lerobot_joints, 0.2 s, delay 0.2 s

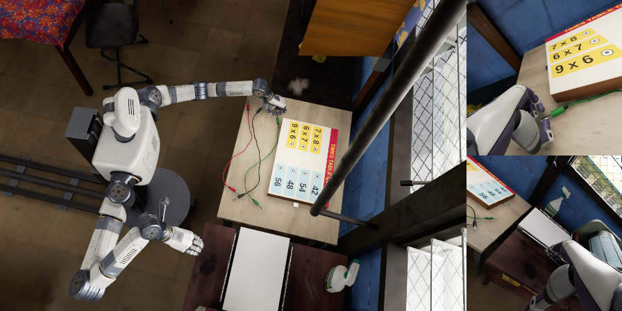R joints 84 96 -43 139 -87 92 -131, 350 -350 292, 0 0 -100, 100 -10 0, 96, tips 15 -12 123, 21 106 124, 4 106 125, -13 107 122, -28 104 102. L joints 37 38 -12 77 40 -71 17, 666 413 22, 3 -17 -99, -98 -21 0, 6, tips 17 -31 107, 18 -62 107, 6 -44 74, -10 -40 66, -21 -39 60. Torso joints 624. Base. Camera 525 -576 1682, -3 40 -92, 99 14 3
{"right_j1.pos": 84.0, "right_j2.pos": 95.9, "right_j3.pos": -43.2, "right_j4.pos": 138.8, "right_j5.pos": -86.7, "right_j6.pos": 92.0, "right_j7.pos": -131.1, "right_grip.pos": 100, "right_thumb_x.pos": 14.9, "right_thumb_y.pos": -12.0, "right_thumb_z.pos": 123.1, "right_index_x.pos": 21.1, "right_index_y.pos": 105.7, "right_index_z.pos": 124.2, "right_middle_x.pos": 3.9, "right_middle_y.pos": 106.3, "right_middle_z.pos": 125.3, "right_ring_x.pos": -12.5, "right_ring_y.pos": 106.7, "right_ring_z.pos": 121.6, "right_little_x.pos": -28.1, "right_little_y.pos": 104.4, "right_little_z.pos": 102.2, "left_j1.pos": 36.7, "left_j2.pos": 38.4, "left_j3.pos": -12.0, "left_j4.pos": 77.2, "left_j5.pos": 40.0, "left_j6.pos": -71.2, "left_j7.pos": 16.7, "left_grip.pos": 7, "left_thumb_x.pos": 17.5, "left_thumb_y.pos": -31.4, "left_thumb_z.pos": 106.8, "left_index_x.pos": 17.8, "left_index_y.pos": -62.3, "left_index_z.pos": 107.4, "left_middle_x.pos": 6.2, "left_middle_y.pos": -43.5, "left_middle_z.pos": 74.1, "left_ring_x.pos": -9.9, "left_ring_y.pos": -40.1, "left_ring_z.pos": 66.2, "left_little_x.pos": -21.3, "left_little_y.pos": -38.8, "left_little_z.pos": 59.7, "t1.pos": 624.3, "forward.pos": 0.0, "left.pos": 0.0, "turn_left.pos": 0.0}

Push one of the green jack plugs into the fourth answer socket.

{"right_j1.pos": 84.0, "right_j2.pos": 96.0, "right_j3.pos": -43.2, "right_j4.pos": 138.8, "right_j5.pos": -86.7, "right_j6.pos": 92.0, "right_j7.pos": -131.1, "right_grip.pos": 100, "right_thumb_x.pos": 14.9, "right_thumb_y.pos": -12.0, "right_thumb_z.pos": 123.1, "right_index_x.pos": 21.1, "right_index_y.pos": 105.6, "right_index_z.pos": 124.3, "right_middle_x.pos": 3.9, "right_middle_y.pos": 106.3, "right_middle_z.pos": 125.3, "right_ring_x.pos": -12.6, "right_ring_y.pos": 106.7, "right_ring_z.pos": 121.6, "right_little_x.pos": -28.2, "right_little_y.pos": 104.3, "right_little_z.pos": 102.2, "left_j1.pos": 37.0, "left_j2.pos": 37.6, "left_j3.pos": -12.4, "left_j4.pos": 74.5, "left_j5.pos": 40.2, "left_j6.pos": -69.2, "left_j7.pos": 14.9, "left_grip.pos": 7, "left_thumb_x.pos": 17.5, "left_thumb_y.pos": -31.3, "left_thumb_z.pos": 106.8, "left_index_x.pos": 17.5, "left_index_y.pos": -62.5, "left_index_z.pos": 107.5, "left_middle_x.pos": 6.1, "left_middle_y.pos": -43.6, "left_middle_z.pos": 73.6, "left_ring_x.pos": -9.9, "left_ring_y.pos": -40.1, "left_ring_z.pos": 66.3, "left_little_x.pos": -20.6, "left_little_y.pos": -38.8, "left_little_z.pos": 59.4, "t1.pos": 624.3, "forward.pos": -0.3, "left.pos": 0.0, "turn_left.pos": 0.0}
